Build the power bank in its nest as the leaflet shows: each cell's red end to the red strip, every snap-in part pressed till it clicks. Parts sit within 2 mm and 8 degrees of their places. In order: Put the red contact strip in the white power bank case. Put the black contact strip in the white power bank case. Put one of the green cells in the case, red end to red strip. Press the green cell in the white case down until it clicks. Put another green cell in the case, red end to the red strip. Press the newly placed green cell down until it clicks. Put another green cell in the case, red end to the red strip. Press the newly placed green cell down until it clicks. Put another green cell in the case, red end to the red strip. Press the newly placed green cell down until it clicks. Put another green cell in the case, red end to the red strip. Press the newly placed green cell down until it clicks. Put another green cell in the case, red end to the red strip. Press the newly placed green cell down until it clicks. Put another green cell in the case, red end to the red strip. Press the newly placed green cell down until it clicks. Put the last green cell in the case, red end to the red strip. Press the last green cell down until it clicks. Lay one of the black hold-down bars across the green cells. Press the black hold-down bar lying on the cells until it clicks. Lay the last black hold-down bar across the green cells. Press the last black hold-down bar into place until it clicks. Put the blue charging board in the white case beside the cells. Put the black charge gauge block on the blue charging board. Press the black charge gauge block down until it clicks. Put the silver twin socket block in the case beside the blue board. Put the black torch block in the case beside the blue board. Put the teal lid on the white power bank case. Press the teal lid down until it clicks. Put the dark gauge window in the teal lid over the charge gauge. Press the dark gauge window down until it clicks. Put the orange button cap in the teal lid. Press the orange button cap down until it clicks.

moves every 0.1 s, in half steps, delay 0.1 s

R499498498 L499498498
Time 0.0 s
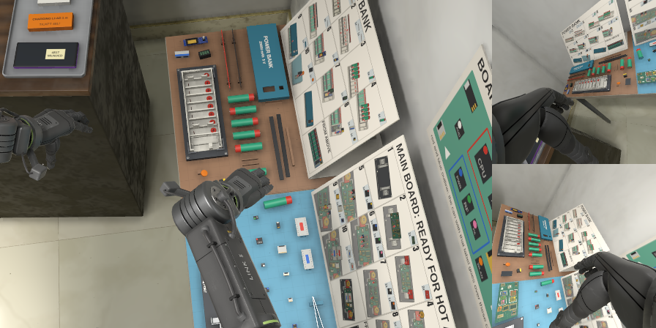C567 R501748336500600500561500579081t513490603i518589604m503590605r489590602l476588586e511700245 L420759367500600500439500421081t513510603i518411604m503410605r489410602l476412586e331707358

hold
Li501500500r500509501l500502501
Lm501500500r500536496l502520506
Li502500500m502500500r502554473l505545497
Lr502545457l506552473
Lr502521461l504534460
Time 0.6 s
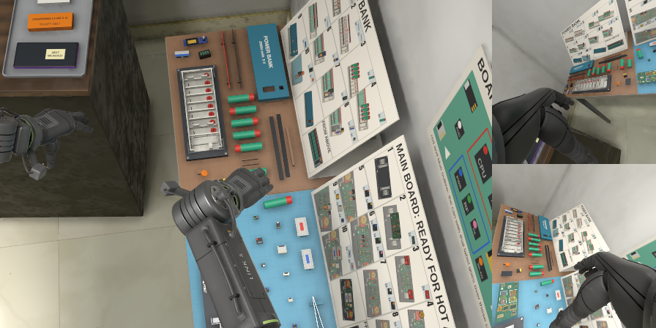C567 R501748336500600500561500579081t513490603i518589604m503590605r489590602l476588586e511700245 L420759367500600500439500421081t513510603i519411604m504410605r489446597l478433591e331707358

hold
Ll500500487
Li500501500r500500496l500499496
R495508494500494500500 L496508500t500494501i500509501m500506500
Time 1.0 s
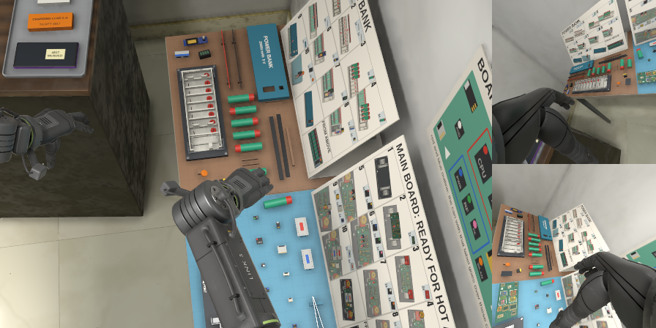C567 R501748336500600500561500579081t513490603i518589604m503590605r489590602l476588586e511700245 L420759367500600500439500421081t513511603i520411604m505410605r491467558l482468552e331707358

R489520487500484500500 L490520507502500499500t500489501i500514501m500512500
R477544475500464500500 L476544520t500488501i500514501m500512500
R462572463500442500500 L463570533504500498500t500487500i500512500m500512500
R451596453500424500500 L452592543505500497500t500488500i500511500m500512500
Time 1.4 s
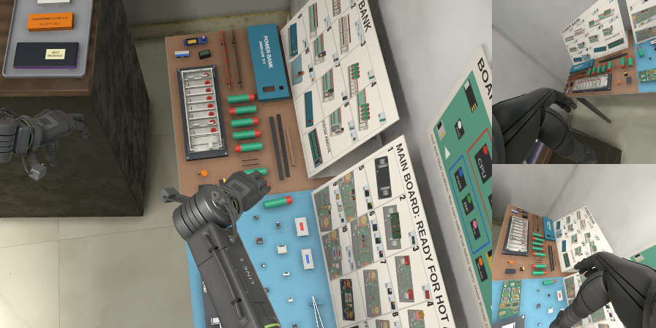C567 R500751335500600500555500584081t513490603i518589604m503590605r489590602l476588586e512701243 L419762368500600500439500421066t513501605i520424605m505421605r491467556l482467551e329709358

R442610448500412500500e532566451 L445606551505500496500t500487500i500511500m500512500e445592491
R437616443501406502500e528568456 L439614554505500497500t500487500i500512500m500512500e444596485
R437618442501402502500e524566462 L436618557505500497500t500489500i500512500m500512500e445590478
R437620442501402502500e520566473 L436616557505500497500t500490500i500506500m500512500
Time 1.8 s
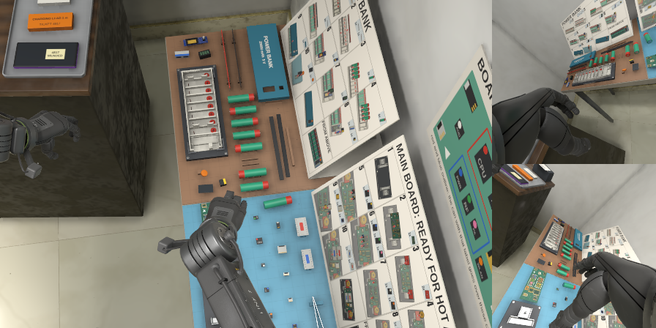C567 R492767327501600499513501599081t513490603i518589604m503590605r489590602l476588586e517711236 L412777376502600502439503421037t513486605i520438606m505435605r491467556l482467551e321722357

R437620442501402502500e515564486 L439614554505500497500t500491500i500506500m500505500
R439620443501404502500e513566498 L447598547505500497500t500497500m500505500
R440616444501406502500e511566508 L459576535t500498500i500501500m500501500e484528490
R448600452501420502500e507560514 L473548522504500498500t500496499i500503499m500505499r500499499l500500499e490520494
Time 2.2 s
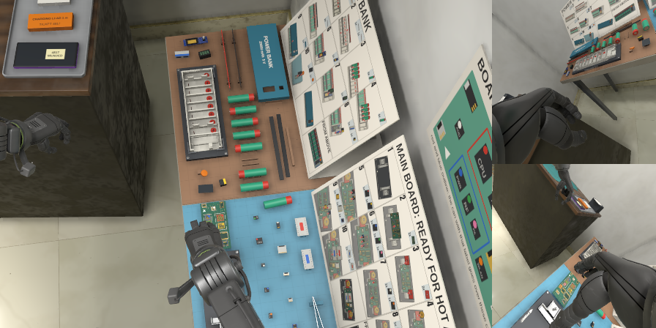C567 R482786319501600499461501592081t513490603i518589604m503590605r489590602l476588586e520721232 L402796385504600504439506421018t513476605i520447606m505445605r491467556l482467551e314732353

R460578462501438502500e503550516 Lt500498500i500500499m500501500r500499500
R473550475501460502500e502532513 Lt500496499i500503499m500502499
R486526485501478502500 Lt500501500i500499500m500499500
Lt500501500
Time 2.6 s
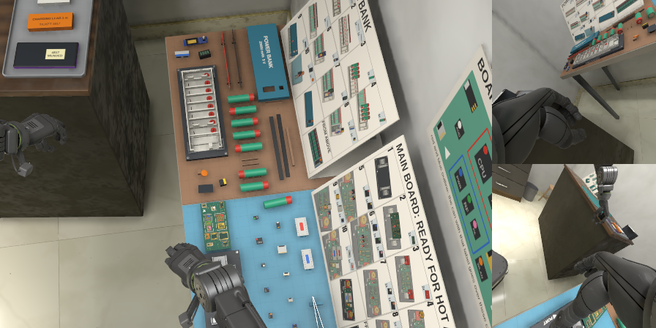C567 R475800313501600500429500571081t513490603i518589604m503590605r489590602l476588586e521730234 L399802389504600506439507421013t513473604i520448605m505448605r491466555l482467550e313735352

hold
hold
hold
hold
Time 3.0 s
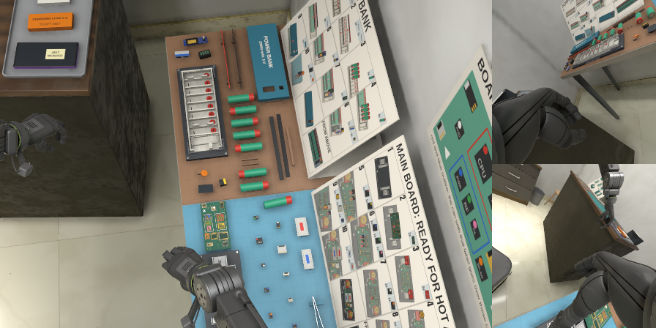C567 R474801312500600500426500568081t513490603i518589604m503590605r489590602l476588586e521730235 L399802389504600506439507421014t513474604i520447605m505447605r491466556l482467550e313735352

hold
hold
R498498496
L500496496
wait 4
B501502497
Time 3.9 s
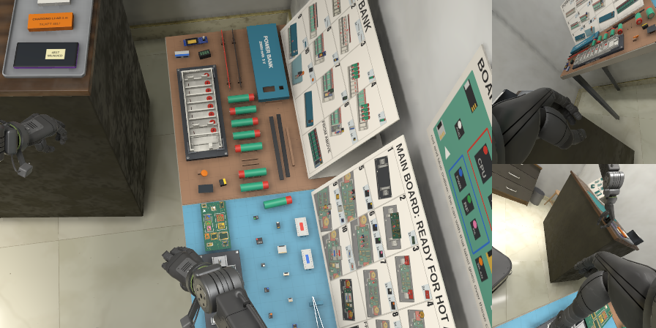C567 R474801312500600500426500568081t513490603i518589604m503590605r489590602l476588586e521730234 L399801388504600506439507421014t513474604i520447605m505447605r491466556l482467550e313735352

B504509488
B508517476
L497502504 B513525465
B517533455
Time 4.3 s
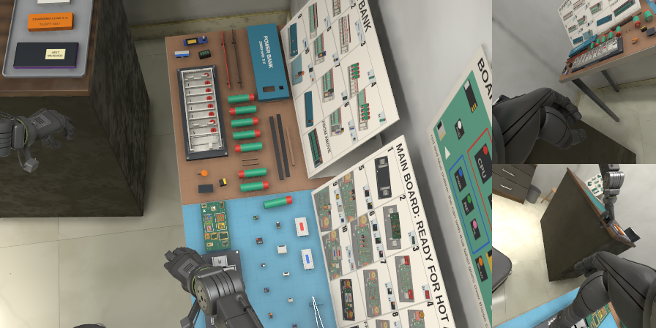C567 R475801312500600501430500571081t513490603i518589604m503590605r489590602l476588586e518730233 L404801392504600506435507424014t513474604i520447605m505447605r491466556l482467550e315735359

B521540445
B524545437
B526549431
B528552426
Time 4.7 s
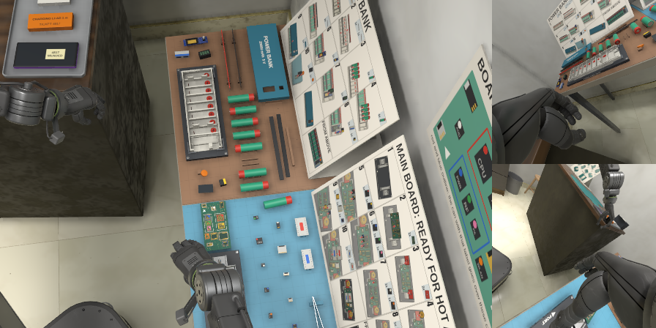C567 R478801316500600500445500584081t513490603i518589604m503590605r489590602l476588586e504731230 L424802409506600504421507438014t513474604i520447605m505447605r491466556l482467550e331735396

B530554423
B531555422
B530555423
B528553425
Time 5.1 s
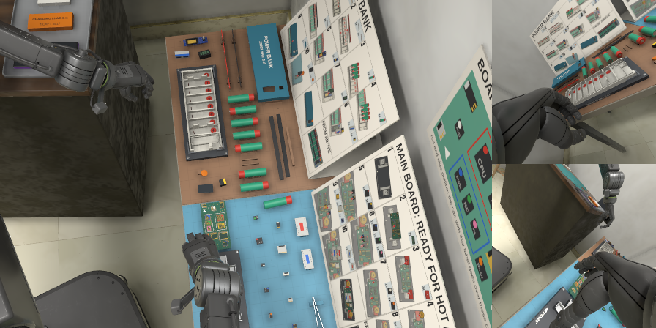C567 R481801319500600500464500593081t513490603i518589604m503590605r489590602l476588586e491731229 L448802421506600503411507456014t513474604i520447605m505447605r491466556l482467550e351735423

B527549430
B524544437
B521539445
B517533454
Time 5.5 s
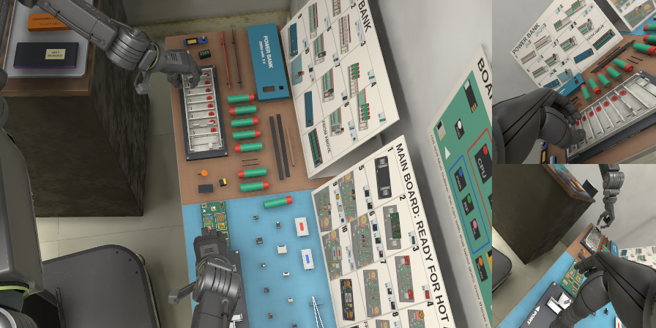C567 R486801322500600500483500599081t513490603i518589604m503590605r489590602l476588586e477730231 L473802428507600502403507475014t513474604i520447605m505447605r491466556l482467550e380735450

B513526464
B508517476
B504509488
hold
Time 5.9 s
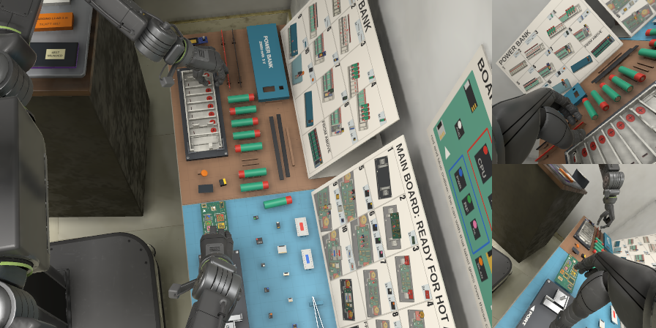C567 R488801323500600500493500600081t513490603i518589604m503590605r489590602l476588586e469730233 L486802430507600501401507484014t513474604i520447605m505447605r491466556l482467550e398735462

hold
hold
hold
L499500503
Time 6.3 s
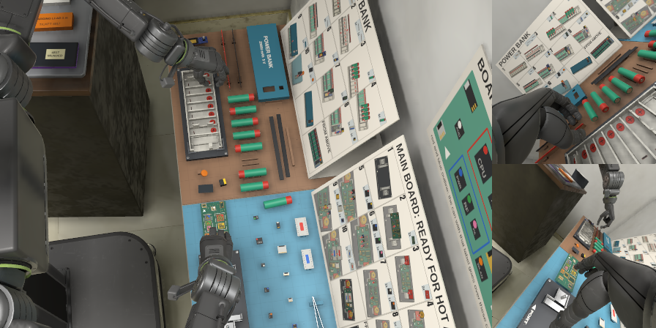C567 R488801322500600500493500600081t513490603i518589604m503590605r489590602l476588586e469730234 L486801429507600501401507484014t513474604i520447605m505447605r491466556l482467550e398735462

L502500513
L504502527
L512506557
L519512586500502500500
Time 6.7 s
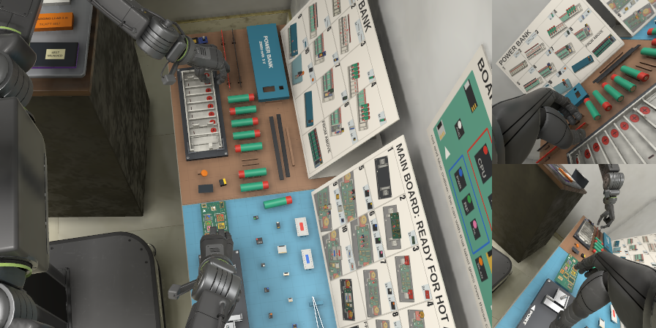C567 R488801322500600500493500600081t513490603i518589604m503590605r489590602l476588586e469730234 L487802433507600501401507485014t513474604i520447605m505447605r491466556l482467550e397735463

L524514610
L525516621500502500500
L523522613
L520530592
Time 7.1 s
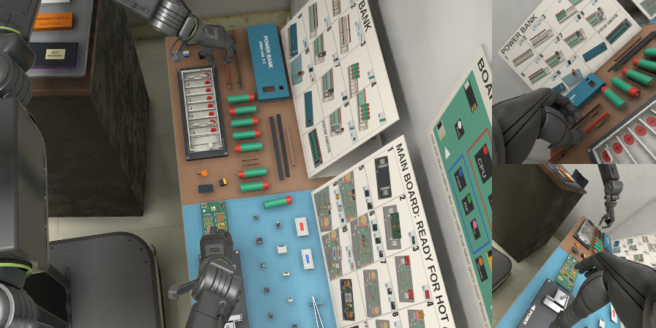C567 R488801322500600500493500600081t513490603i518589604m503590605r489590602l476588586e469730234 L491805449506600500401506486014t513474604i520447605m505447605r491466556l482467550e397735463

L512536563502502499500
L506538535
L502528514
hold
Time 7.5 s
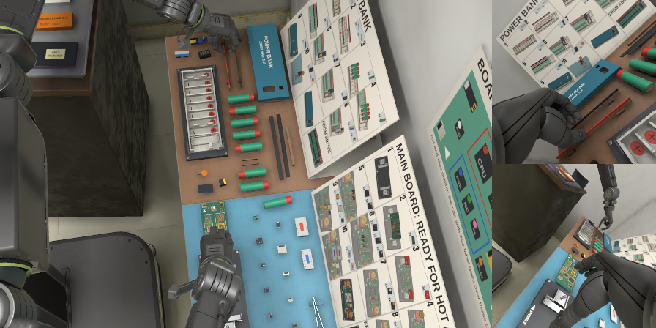C567 R488801322500600500493500600081t513490603i518589604m503590605r489590602l476588586e469730234 L493811459506600501401506487014t513474604i520447605m505447605r491466556l482467550e400736462

hold
hold
hold
L497498490499498498500
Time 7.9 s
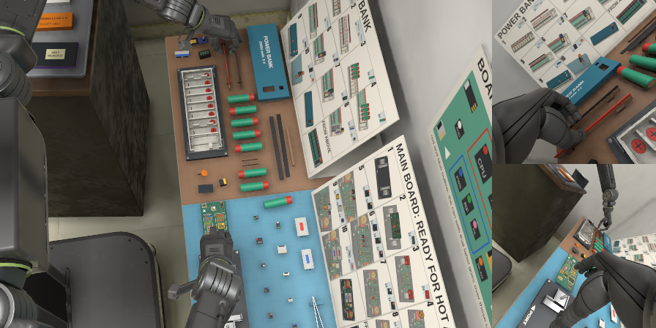C567 R488801322500600500493500600081t513490603i518589604m503590605r489590602l476588586e469730234 L493812459507600501401507487014t513474604i520447605m505447605r491466556l482467550e400736462

L499498483
L499498483
hold
L499508494
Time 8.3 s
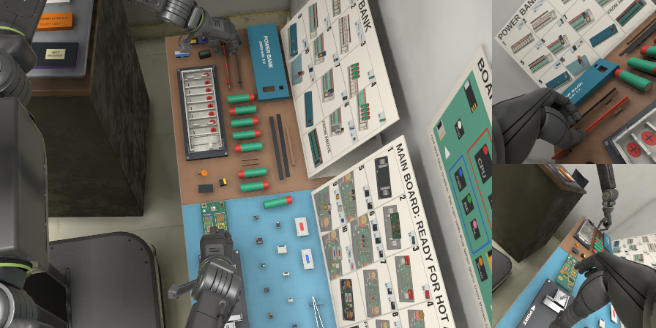C567 R488801322500600500493500600081t513490603i518589604m503590605r489590602l476588586e469730234 L493812457507600501401507486014t513474604i520447605m505447605r491466556l482467550e400736462

L498518496
L498528496
L498530496t500498500i500502500m500502500
L497526499t500496500i500504500m500504500
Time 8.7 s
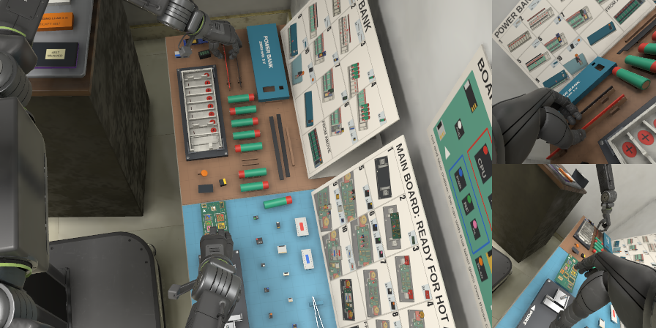C567 R488801322500600500493500600081t513490603i518589604m503590605r489590602l476588586e469730234 L493815457507600501401507486014t513474604i520447605m505447605r491466556l482467550e401737462

L497516499t500496500m500504500
Lt500496500i500504500m500505500
L499502498t500496500i500504500m500505500
L499500498t500496500i500504500m500505500
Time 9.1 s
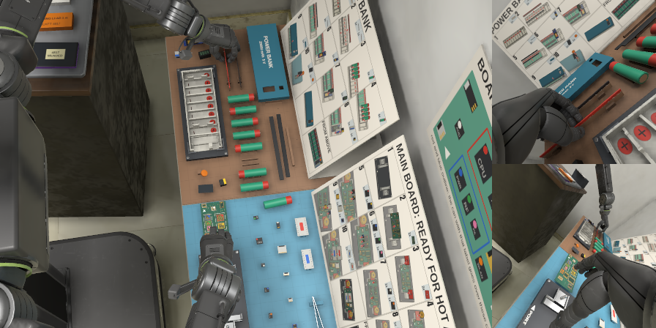C567 R488801322500600500493500600081t513490603i518589604m503590605r489590602l476588586e469730234 L493818457507600500401507486005t513470604i520452605m505452605r491466556l482467550e403738462

Lt500496500i500504500m500505500
Lt500496500i500504500
Lt500497499i500501500m500501499
Lt501493497i499502499m500502498r500500498l501500498
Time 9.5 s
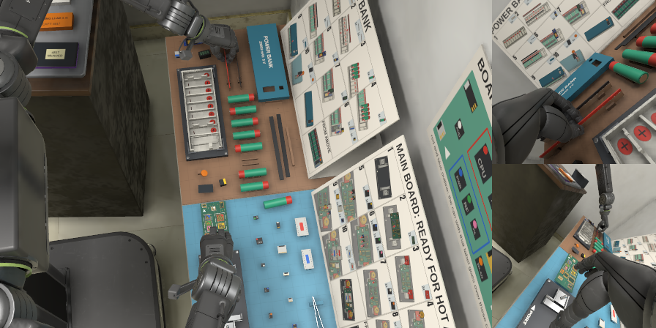C567 R488801322500600500493500600081t513490603i518589604m503590605r489590602l476588586e469730234 L493818457507600501401507486000t513468605i520456606m505456606r491466556l482467550e403738462

hold
Lt501492497i499504498m500505498r500500498
Lr500500498l501500498
Lt500493498m499505498r500500498
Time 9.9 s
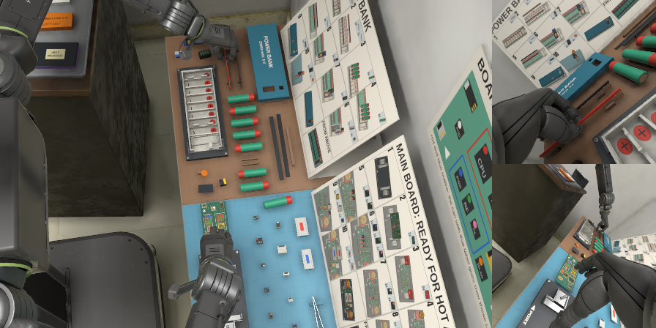C567 R488801322500600500493500600081t513490603i518589604m503590605r489590602l476588586e469730234 L493818457507600500401507486000t513466604i520456605m506456605r492466554l482467548e403738462

Li499503499r500500498l500500498
L499494498
L499476498t501494499i500502500m500503499r500500498l500499498
L498452496r500499498l500499499
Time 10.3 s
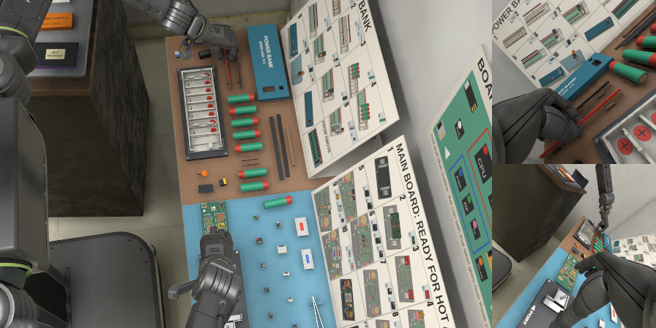C567 R488801322500600500493500600081t513490603i518589604m503590605r489590602l476588586e469730234 L493818457507600501401507486000t513467604i519456605m505456605r492466551l482467546e403738462

L497428493t501495499
L494420483i499502499r500499500l500500501
L487434451503500501500r500500501
L480458416t500496498
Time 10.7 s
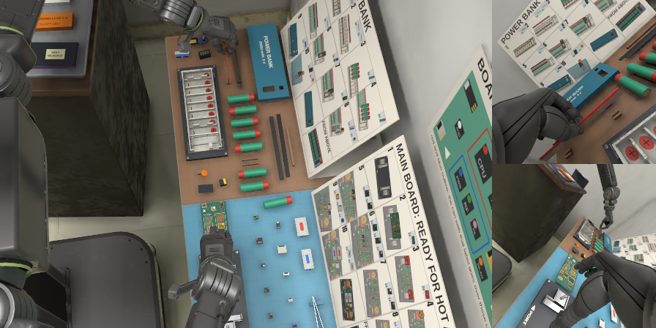C567 R488801322500600500493500600081t513490603i518589604m503590605r489590602l476588586e469730234 L493808456507600501401507486000t513467605i520456606m506456606r492465550l482466545e399736462

L474478381503498501500
L470490364m499502499r500500501l500500501
L472498367502498499500t500496499
L473506384502498499500i500501500e535500499
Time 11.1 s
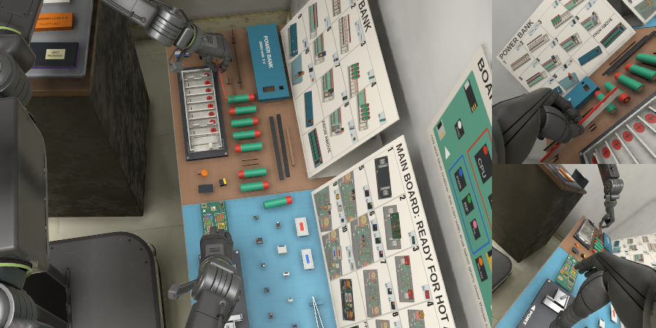C567 R488801322500600500493500600081t513490603i518589604m503590605r489590602l476588586e469730234 L489804438507600502401507485000t513467604i520456605m505457605r492465551l482466546e398736462

L482518420m500502499
L487530455
L492528479
hold
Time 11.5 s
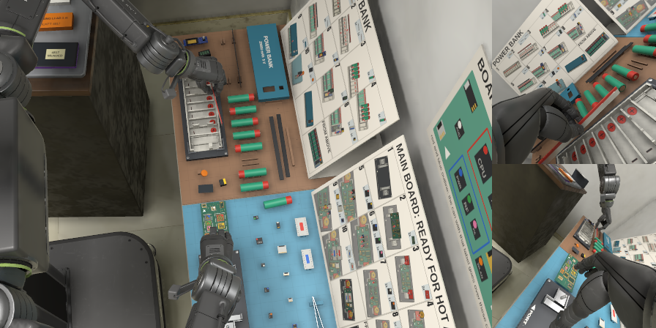C567 R488801322500600500493500600081t513490603i518589604m503590605r489590602l476588586e469730234 L486807426507600503402507484000t513467605i520455606m505457605r492465552l482466547e403737462

hold
hold
hold
L500498500500506500500
L500498500497512499500
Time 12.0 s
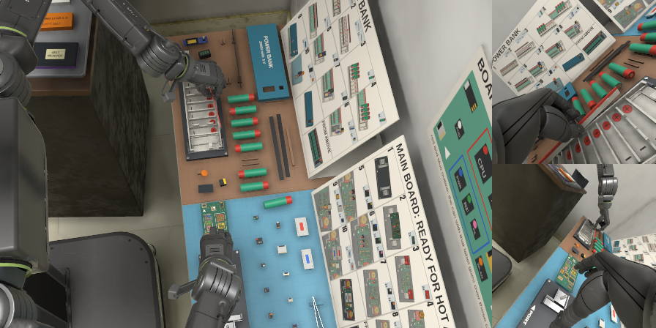C567 R488801322500600500493500600081t513490603i518589604m503590605r489590602l476588586e469730234 L486809425507600503402507484000t513467605i520455606m505457605r492465552l482466547e404737462

L500498500497516499500
L500498500495516498500
hold
hold
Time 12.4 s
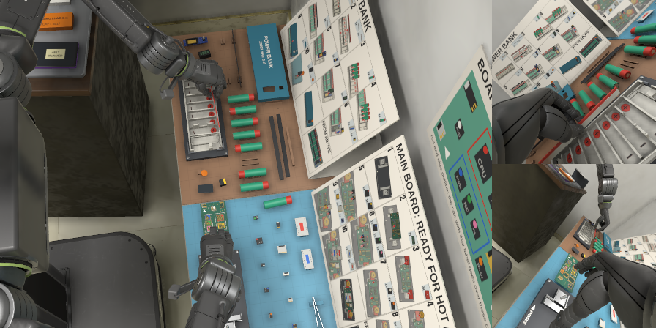C567 R488801322500600500493500600081t513490603i518589604m503590605r489590602l476588586e469730234 L486809425507600501401507491000t513467605i520455606m505457605r492465552l482466547e402737462

hold
hold
Li500502499
Lt499496499
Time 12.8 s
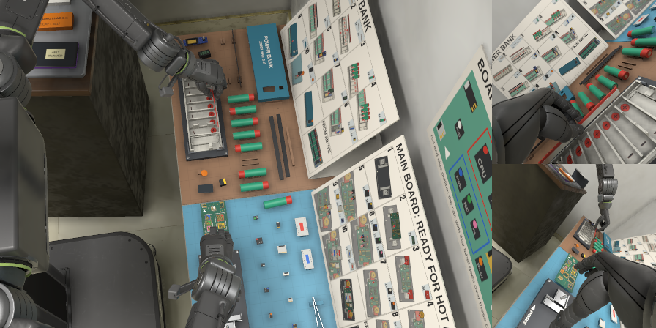C567 R488801322500600500493500600081t513490603i518589604m503590605r489590602l476588586e469730234 L486809425508600500401508494000t513467605i520455606m505457605r492465552l482466547e401737462

hold
L497498499
L497498499503500501500
L496500497
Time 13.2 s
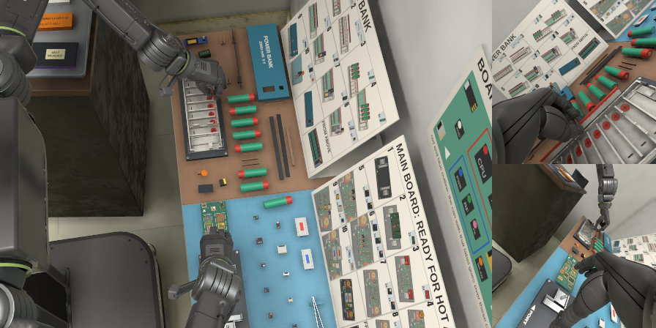C567 R488801322500600500493500600081t513490603i518589604m503590605r489590602l476588586e469730234 L486809425508600500401508494000t513467605i520455605m505456605r492465552l482466547e401737462

L496502497
L497508499
L497514499
L497520499
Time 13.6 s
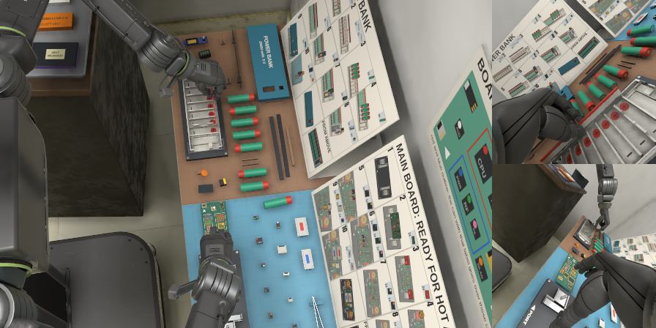C567 R488801322500600500493500600081t513490603i518589604m503590605r489590602l476588586e469730234 L486809425507600501400507494000t512467605i520455605m505456605r492465552l482466547e402737462

L499520498
L504514500
L508506503
hold
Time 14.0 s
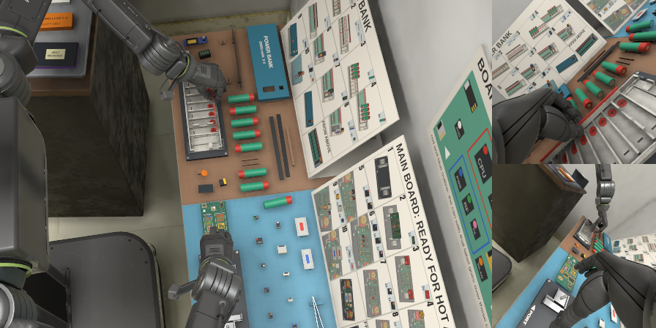C567 R488801322500600500493500600081t513490603i518589604m503590605r489590602l476588586e469730234 L486812425507600501400507494000t512467605i520455605m505456605r492465552l482466547e403738462

L504500503t501496498
L500502500
L497506499
hold
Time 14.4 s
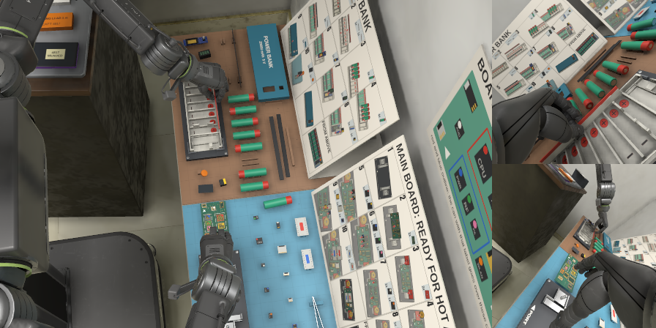C567 R488801322500600500493500600081t513490603i518589604m503590605r489590602l476588586e469730234 L487813426507600501400507494000t513467604i520455605m505456605r492465552l482466547e404738462

hold
hold
hold
Lt500498500m500501500
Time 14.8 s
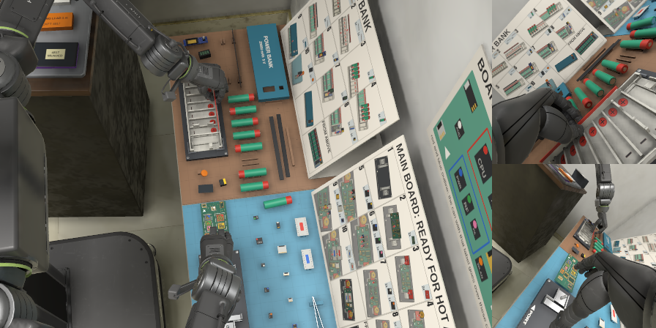C567 R488801322500600500493500600081t513490603i518589604m503590605r489590602l476588586e469730234 L487814426507600501400507494000t513467604i520455605m505457605r492465552l482466547e404738462

Lt500500501i500500501m500501500
Lt500501500i500499500m500499500
Lt500501500i500498500m500498500
Lt500502499i500497499m500497499
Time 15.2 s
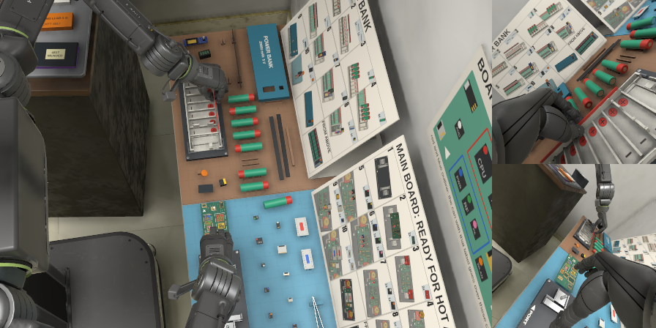C567 R488801322500600500493500600081t513490603i518589604m503590605r489590602l476588586e469730234 L487814426507600501400507494000t513468605i520455606m505456606r492465552l482466547e404738462

Lt500503500i500496500m500497500
Lt500504500i500496500m500496500
Lt500502500i500496500m500495500r500500502l500500501
hold
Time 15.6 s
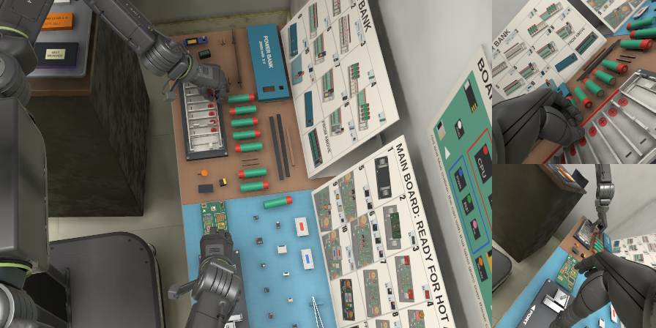C567 R488801322500600500493500600081t513490603i518589604m503590605r489590602l476588586e469730234 L487814426507600501400507494008t513472605i520451606m505452605r492465552l482466547e404738462

Ll500500501
Lr500500502l500500501
Lt500501500r500501502l501501502
Ll501501502
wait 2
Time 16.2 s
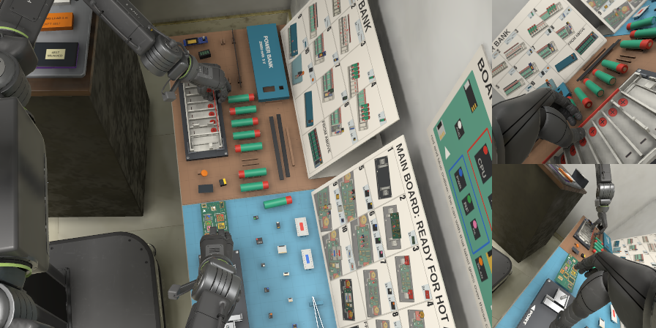C567 R488801322500600500493500600081t513490603i518589604m503590605r489590602l476588586e469730234 L487814426507600501400507494011t513473604i520449605m505449605r492466555l482467550e404738462

L497478499
L500458504
L507450523
L516456548500498500500t500501500i500499500m500499500
L531472583500496500500
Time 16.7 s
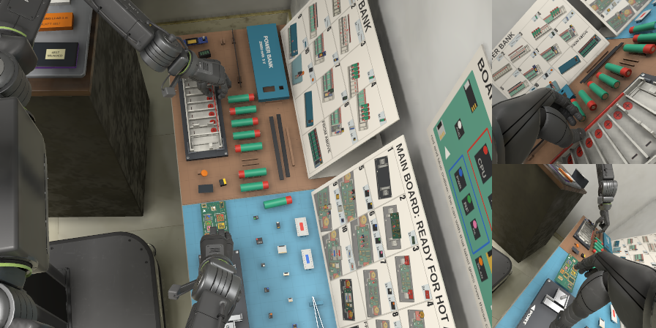C567 R488801322500600500493500600081t513490603i518589604m503590605r489590602l476588586e469730234 L488809427507600501400507494012t513473604i520449605m505449605r492466555l482467550e402737462

L543484613498492501500m500499500
L549494630497492499500e515488499
L550498633499492498500
L544504614501492497500
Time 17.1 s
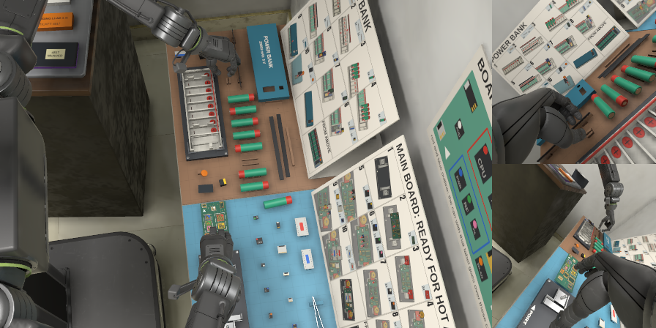C567 R488801322500600500493500600081t513490603i518589604m503590605r489590602l476588586e469730234 L494806442506600500401506491014t513474604i520448605m505448605r492466555l482467550e401736462

L532514591
L520526555502496499500
L509534529
L503528510
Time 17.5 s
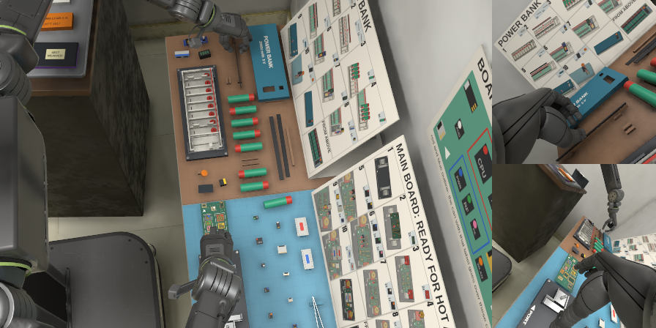C567 R488801322500600500493500600081t513490603i518589604m503590605r489590602l476588586e469730234 L500808458507600500401507487014t513474604i520448605m505448605r492466555l482467550e406735461

hold
hold
hold
hold
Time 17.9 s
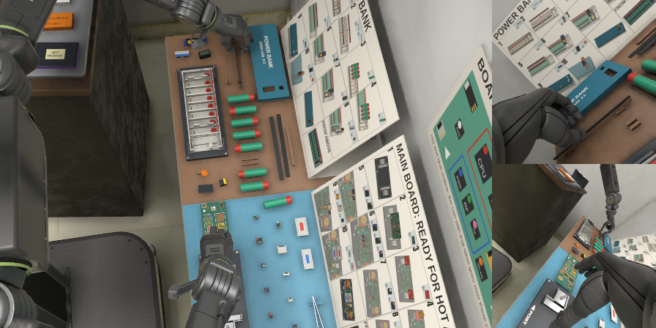C567 R488801322500600500493500600081t513490603i518589604m503590605r489590602l476588586e469730234 L501812459507600500401507487014t513474604i520448605m505448605r492466555l482467550e407736461

L497498493
L496500487502498499500
L496506487
L497516490
